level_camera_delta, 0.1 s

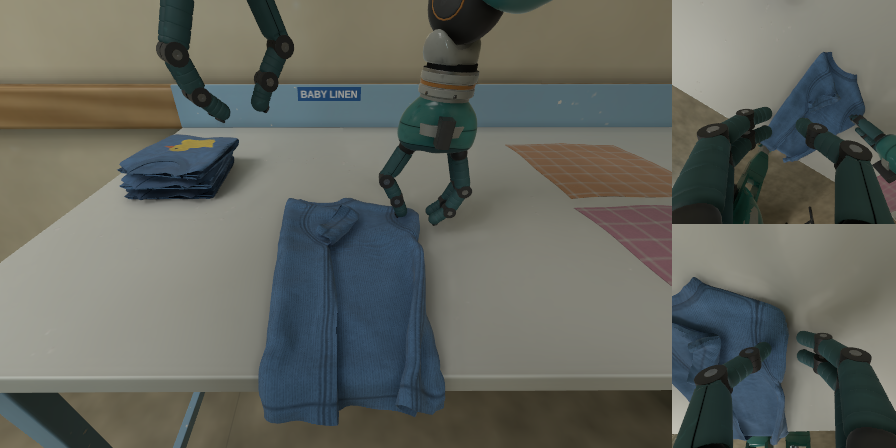R 115 222 365, -5 100 -1, 99 5 -9, 28, tips 0 -23 145, 12 22 147, -12 22 146. L -94 65 309, 0 100 0, 82 0 57, 26, tips 0 22 146, 12 -21 147, -12 -21 146. Base. Head 0 34. Camera 1057, 0 56 83, 100 0 0

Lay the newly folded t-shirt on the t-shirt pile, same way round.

R500500500500500500497t500502500i500498499m500497500 L500500500500500500499t500500500i500500500m500500500 E500499
